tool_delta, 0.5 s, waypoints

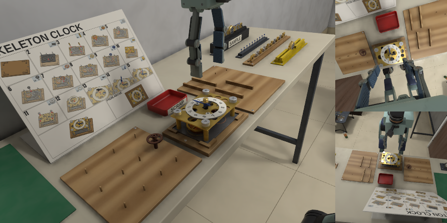R 69 218 541, 0 100 0, 65 0 76, 80. Base. Camera 396, -6 53 84, 99 11 0

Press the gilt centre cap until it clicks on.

done
